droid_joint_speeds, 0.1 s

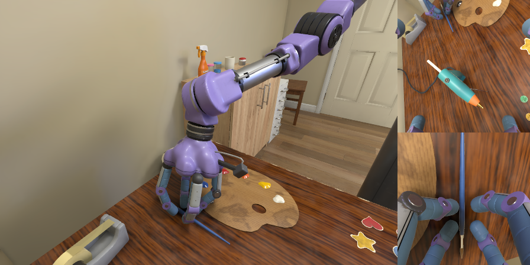R joints 53 8 27 32 -73 45, 826 -348 22, 33 6 -94, 79 -57 24, 31, tips 0 -23 177, 27 0 178, 0 27 179, -25 0 177. L joints 29 0 74 84 -101 51, 706 52 158, 24 -78 -57, -96 -29 -1, 195, tips 0 110 179, 110 0 179, 0 -110 179, -110 0 179. Camera 1020 -82 415, -59 -64 -49, -73 68 -2

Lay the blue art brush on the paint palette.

[0.01, 0.00, -0.02, 0.00, 0.01, -0.01, 0.86, 0.000, 0.037, -0.007, -0.025, 0.000, 0.002, 0.000, -0.023, -0.002, 0.023, 0.000, 0.001, 0.00, 0.00, -0.01, 0.00, 0.00, 0.00, 0.00, 0.000, 0.000, 0.000, 0.000, 0.000, 0.000, 0.000, 0.000, 0.000, 0.000, 0.000, 0.000]
